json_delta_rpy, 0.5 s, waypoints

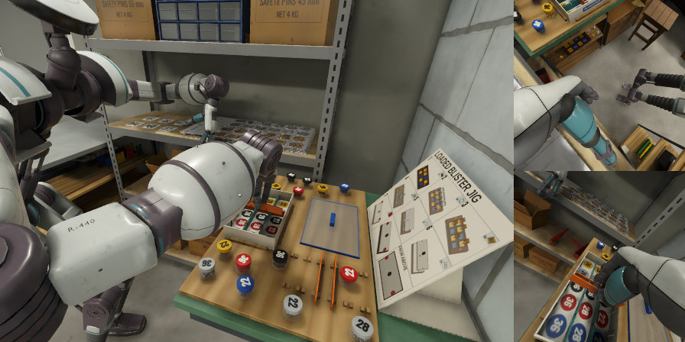R 679 -93 933, -3 7 -100, 34 94 5, 0, tips 21 50 153, 33 67 154, 9 68 154. L 383 348 984, -73 14 -67, -51 53 67, 119, tips 21 14 152, 30 -130 154, 6 -130 154. Base. Camera 645 -735 1352, 3 90 -44, 100 -2 4

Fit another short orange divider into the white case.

{"right": {"position": {"x": 0.2, "y": -1.3, "z": -13.2}, "rotation": {"roll": 1.6, "pitch": -0.9, "yaw": 0.0}, "thumb": {"thumb_x": 3.1, "thumb_y": 21.5, "thumb_z": -8.5}, "index": {"index_x": -1.8, "index_y": -10.1, "index_z": -4.2}, "middle": {"middle_x": -0.8, "middle_y": -8.9, "middle_z": -4.4}}, "left": {"position": {"x": -0.3, "y": 0.4, "z": 0.0}}, "base": {"forward": 0.0, "left": -0.1, "turn_left": 0.0}}
